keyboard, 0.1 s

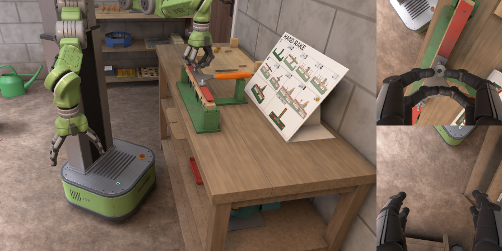R -335 613 774, 0 100 0, 90 0 43, 126, tips 18 -74 147, 18 74 147, -18 74 147, -18 -74 147. L 60 452 1150, 0 100 0, 82 0 57, 16, tips 18 16 131, 18 -16 130, -18 -6 130, -18 6 130. Base. Camera 1399, 2 54 84, 100 -4 0

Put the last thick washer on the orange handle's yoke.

L> a1 f2 w1 x15
